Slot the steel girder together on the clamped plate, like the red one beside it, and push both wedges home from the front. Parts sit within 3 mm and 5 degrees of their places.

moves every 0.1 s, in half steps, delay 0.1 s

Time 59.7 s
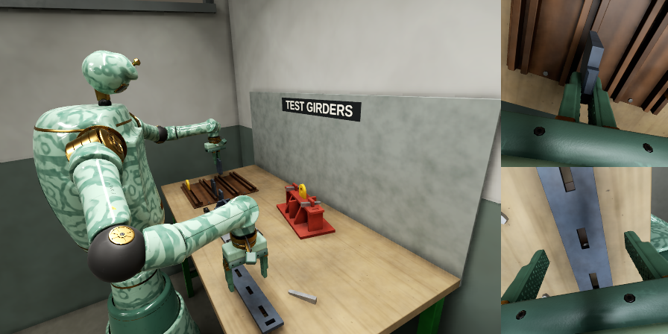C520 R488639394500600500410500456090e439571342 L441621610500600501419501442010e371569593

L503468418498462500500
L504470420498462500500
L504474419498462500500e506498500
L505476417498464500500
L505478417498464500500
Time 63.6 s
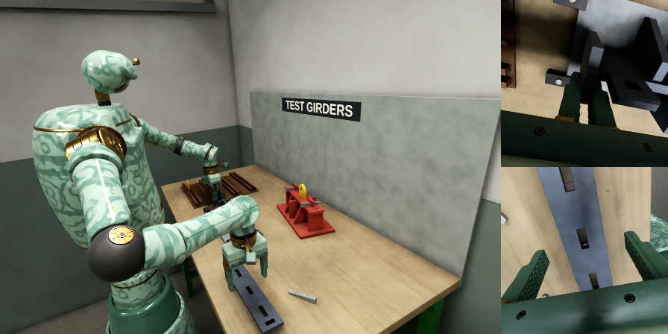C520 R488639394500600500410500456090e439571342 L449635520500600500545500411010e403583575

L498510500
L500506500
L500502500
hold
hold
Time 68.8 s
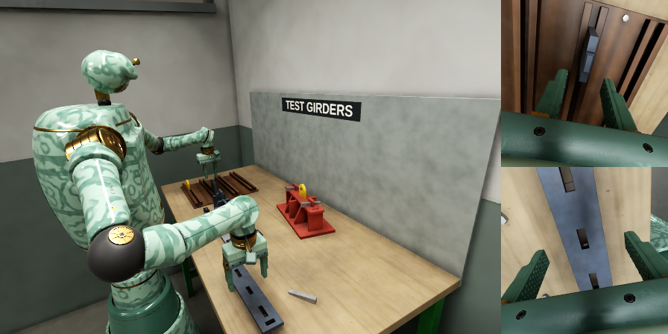C520 R488639394500600500410500456090e439571342 L439627568500600501411500455040e369584586

L498538500
L500518500
L500506500
hold
L498498500500500500460
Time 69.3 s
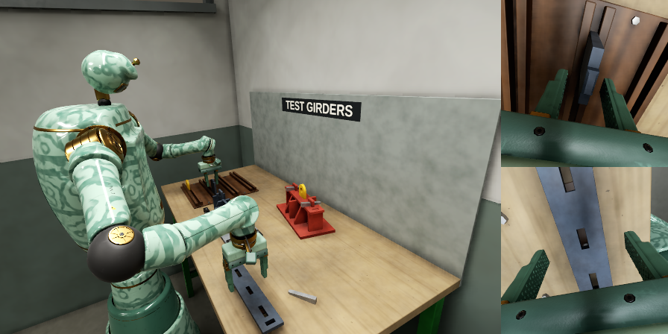C520 R488639394500600500410500456090e439571342 L439637568500600501411501455040e368589582

hold
hold
hold
L500496500
L500484500
L500468500
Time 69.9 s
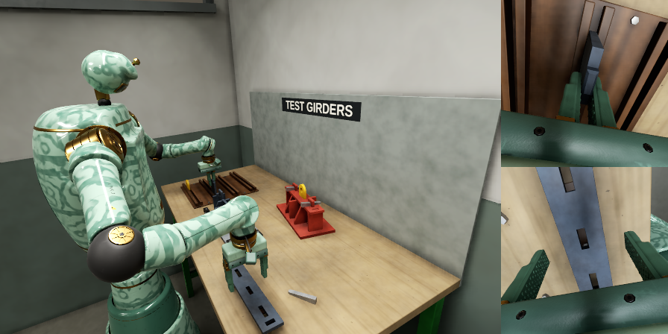C520 R488639394500600500410500456090e439571342 L438636568500600501411500455010e368589583

L500450498
L502434490498496500500
L509424471498488500500
L517420449500478500500e550464515
L524426430500470500500
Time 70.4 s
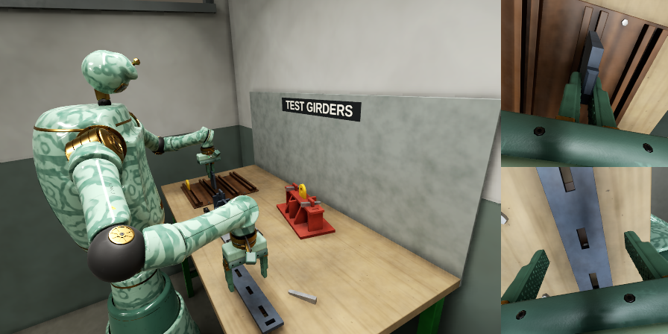C520 R488639394500600500410500456090e439571342 L439623566500600501413501451010e372581588

L528438416498466500500
L529450412498464500500
L529460410498462500500
L531466411498462500500e583480474
L531470411498462500500
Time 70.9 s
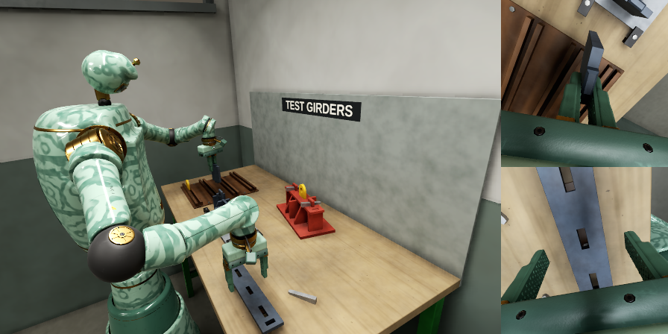C520 R488639394500600500410500456090e439571342 L447608545500600501432501427010e392572587

L529474412498462500500
L529476412499462498500
L529478412499462498500e572478452
L529480412498462500500
L529482412498462500500
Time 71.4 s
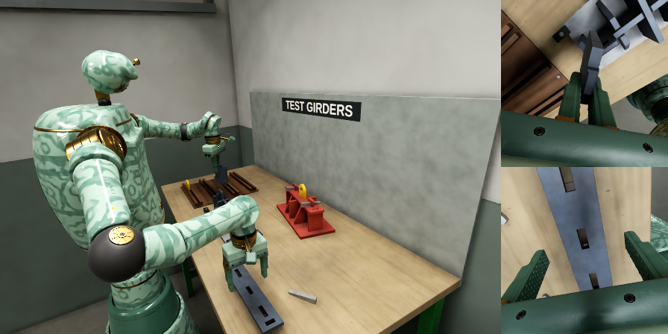C520 R488639394500600500410500456090e439571342 L456602521500600502462501407010e414565577

L531482413499462498500
L531482413499464498500e556478434
L529482412499464498500
L529484412499462498500
L531486413499462498500
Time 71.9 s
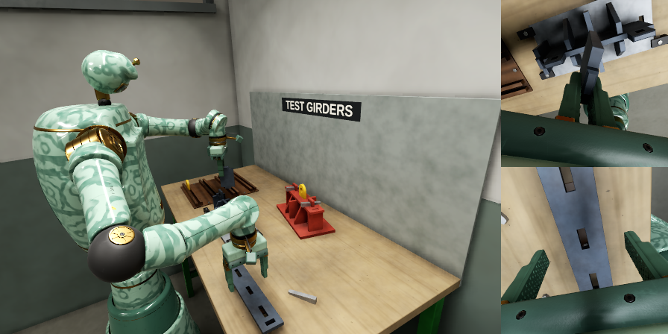C520 R488639394500600500410500456090e439571342 L464598498500600502496502400010e431557559

L531498413498462500500e535492422
L529512412499462498500
L527540418499466498500
L525562428499470498500
L518584445496476499500
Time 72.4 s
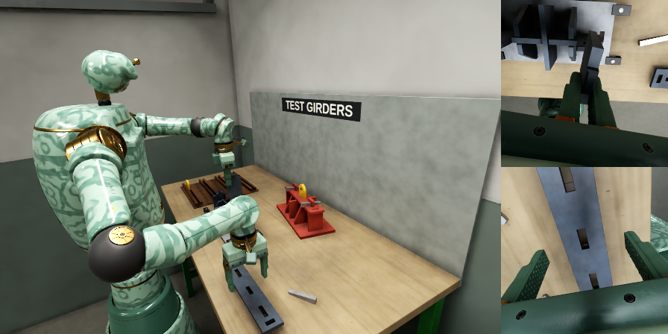C520 R488639393500600500410500456090e439571342 L473601475500600502531502405010e440555538

L514596462499482498500e487574455
L508598477499490498500e482572466
L503592486499494498500
L501570494
L500546500
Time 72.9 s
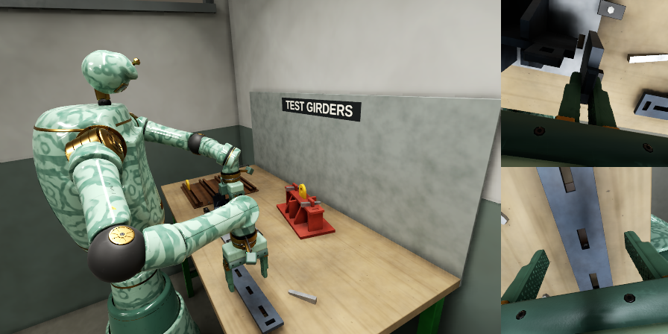C520 R488639393500600500410500456090e439571342 L476626465500600501545501410010e438571526

L500522502
L498506501
hold
hold
R499518504 L495498513500500500500
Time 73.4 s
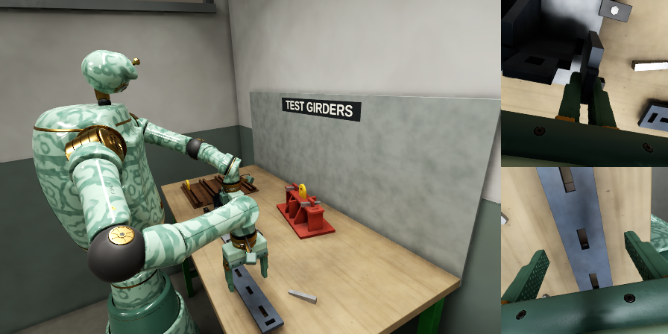C520 R488639393500600500410500456090e439571342 L476633465500600501545500411010e436575525

R500536506 L490498522
R500542506 L492502516
R500538502500500500460 L497504505
R498524500500500500460 L498508500
R498508500500500500460 L498512500
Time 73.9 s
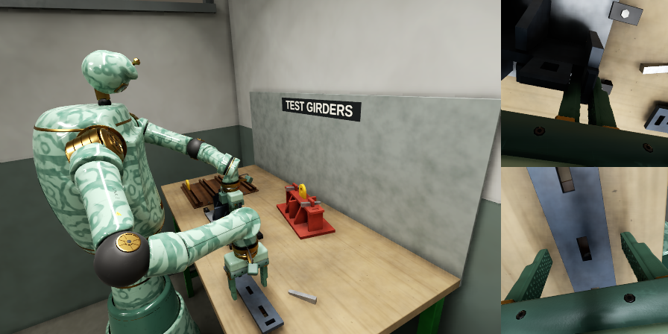C520 R488648394499600500410499456067e439576344 L475634468500600500545500411010e435576529

R498500501500500500460 L498512500500500500500
R498500500500500500490 L500510500
R498500500500500500490 L500510500
R498500500500500500490 L500506500
hold
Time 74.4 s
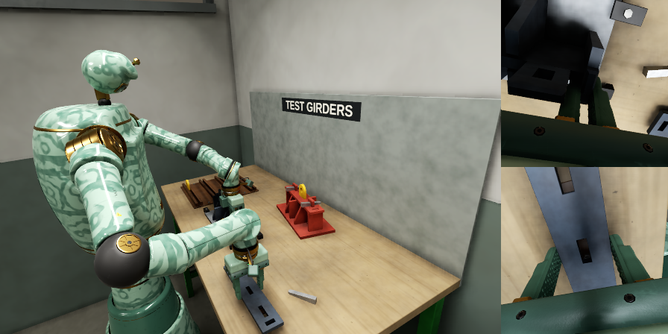C520 R488649394499600500410499456058e439576345 L475637468500600500545500411010e434578528

L500502502
hold
hold
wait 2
L500504500500500500522
hold
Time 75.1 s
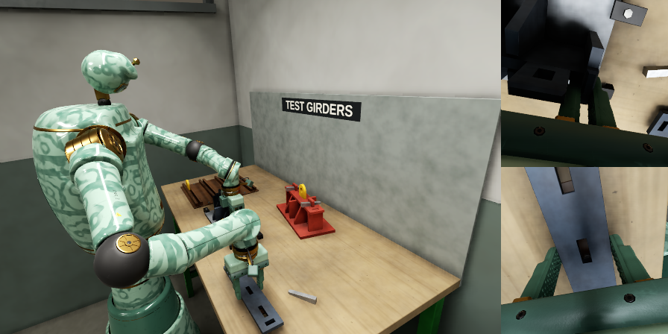C520 R488649394499600500410499456058e439576345 L475637468500600500545500411010e434578528

hold
hold
L498490501
L498474501
R500492502 L500452500500500500508
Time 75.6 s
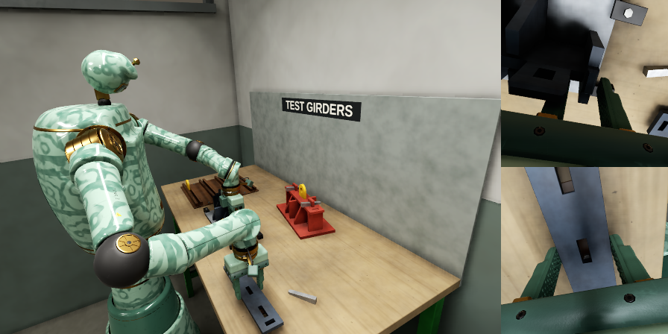C520 R488649394499600500410499456058e439576345 L475637468500600500545500411032e434578528

R500476502 L498432500
R499450506 L497414503
R498422516 L494400507500502500500
R493404535 L488394515502506500500e517436523
R489406557 L482396528502510500500
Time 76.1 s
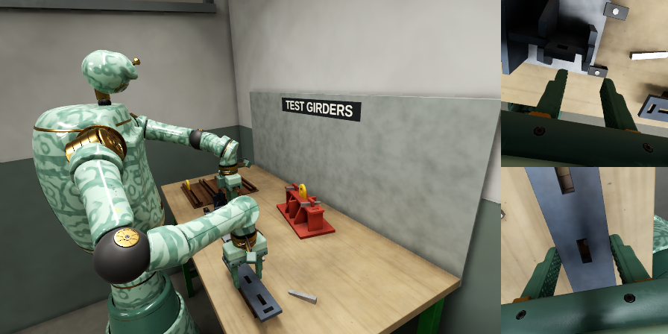C520 R487638397499600500410499456058e440573343 L474615469500600500544500410040e439566532

R484420577 L474404545500516500500
R480436592 L463416563500522502500
R481450598e556508554 L453434577501526502500e482460578
R480460602e565496560 L447452585501530502500e469478587
R479468604e568486565 L443474593500534502500e460492591
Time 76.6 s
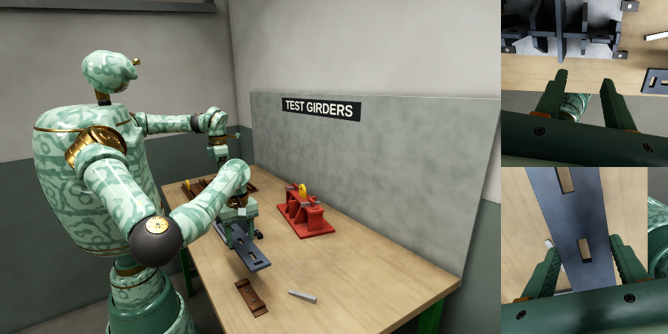C520 R483622419499600500410499456058e451573352 L465593484501600500526500403040e438551547

R477472606e568482573 L440490598500536502500e449504594
R477476606500498500500e562482580 L440502598501536502500e440516590
R477482606e556482587 L440512596501534502500e431524585
R477484606e549484591 L440520596502534500500e421530581
R479486606e543482596 L440526596502534500500e412536577
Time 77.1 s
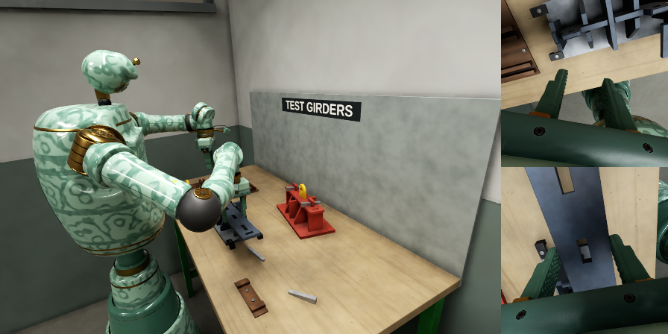C520 R477618447499600499410499456058e468570373 L450592509500600500494500400040e423553571

R479486606e534484600 L443530595501534502500e403538570
R477486606e527482602 L443534595501534502500e393538561
R477488606e519486604 L443538593502534500500e385536555
R477490606e508490603 L443538593502534500500e379532545
R477492604e503484602 L444538591502534500500e373520535
